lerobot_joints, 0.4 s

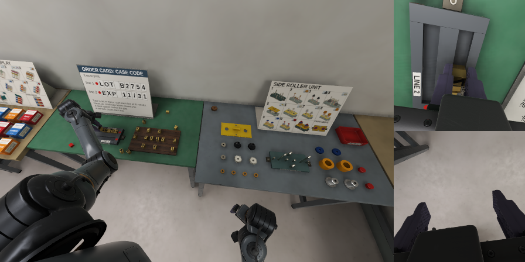R joints -2 10 -36 114 24 -108 13, 350 -100 922, 0 0 -100, 0 -100 0, 94. L joints 10 29 79 67 10 -93 36, 166 810 924, 10 6 -99, 81 58 12, 21. Torso joints 548. Base. Head 42 59. Camera 211 46 1666, 39 35 -85, 67 -74 0
{"right_j1.pos": -1.5, "right_j2.pos": 10.3, "right_j3.pos": -35.7, "right_j4.pos": 114.3, "right_j5.pos": 24.2, "right_j6.pos": -108.5, "right_j7.pos": 13.3, "right_grip.pos": 100, "left_j1.pos": 10.4, "left_j2.pos": 29.5, "left_j3.pos": 78.6, "left_j4.pos": 66.7, "left_j5.pos": 9.7, "left_j6.pos": -93.3, "left_j7.pos": 35.6, "left_grip.pos": 22, "t1.pos": 547.9, "forward.pos": 0.0, "left.pos": 0.0, "turn_left.pos": 0.0, "pan.pos": 42.0, "tilt.pos": 58.5}

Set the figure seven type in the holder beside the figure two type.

{"right_j1.pos": -1.5, "right_j2.pos": 10.3, "right_j3.pos": -35.8, "right_j4.pos": 114.3, "right_j5.pos": 24.2, "right_j6.pos": -108.5, "right_j7.pos": 13.4, "right_grip.pos": 100, "left_j1.pos": 10.5, "left_j2.pos": 31.2, "left_j3.pos": 79.2, "left_j4.pos": 64.2, "left_j5.pos": 9.3, "left_j6.pos": -91.8, "left_j7.pos": 35.2, "left_grip.pos": 0, "t1.pos": 547.9, "forward.pos": 0.0, "left.pos": -0.1, "turn_left.pos": 0.0, "pan.pos": 41.9, "tilt.pos": 58.5}
